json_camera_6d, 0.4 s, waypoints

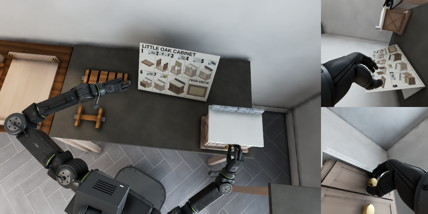R 351 191 1034, 10 -94 33, 34 -28 -90, 28, tips 13 19 105, 20 59 105, 5 60 105, -8 34 55, -18 33 50. L -184 -108 1062, 34 -34 88, -93 1 37, 28, tips 13 -19 104, 20 -59 105, 5 -60 106, -8 -34 55, -18 -33 50. Base. Camera 2087, 1 -33 -94
{"right": {"position": [0.351, 0.191, 1.034], "rotation": [-0.934, -0.203, -0.293, 0.342, -0.280, -0.897], "gripper": 0.028, "thumb": [0.013, 0.019, 0.105], "index": [0.020, 0.059, 0.105], "middle": [0.005, 0.060, 0.105], "ring": [-0.008, 0.034, 0.055], "little": [-0.018, 0.033, 0.050]}, "left": {"position": [-0.184, -0.108, 1.062], "rotation": [0.130, 0.940, 0.317, -0.931, 0.006, 0.365], "gripper": 0.028, "thumb": [0.013, -0.019, 0.104], "index": [0.020, -0.059, 0.105], "middle": [0.005, -0.060, 0.106], "ring": [-0.008, -0.034, 0.055], "little": [-0.018, -0.033, 0.050]}, "base": [0.000, 0.000, 0.000]}

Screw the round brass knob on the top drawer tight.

{"right": {"position": [0.350, 0.191, 1.035], "rotation": [-0.935, -0.201, -0.292, 0.341, -0.282, -0.897], "gripper": 0.019, "thumb": [0.013, 0.024, 0.105], "index": [0.020, 0.055, 0.105], "middle": [0.005, 0.054, 0.105], "ring": [-0.008, 0.034, 0.055], "little": [-0.018, 0.033, 0.050]}, "left": {"position": [-0.184, -0.108, 1.062], "rotation": [0.130, 0.940, 0.317, -0.931, 0.006, 0.365], "gripper": 0.028, "thumb": [0.013, -0.018, 0.104], "index": [0.020, -0.059, 0.105], "middle": [0.005, -0.061, 0.106], "ring": [-0.008, -0.035, 0.055], "little": [-0.018, -0.033, 0.049]}, "base": [0.000, 0.000, 0.000]}
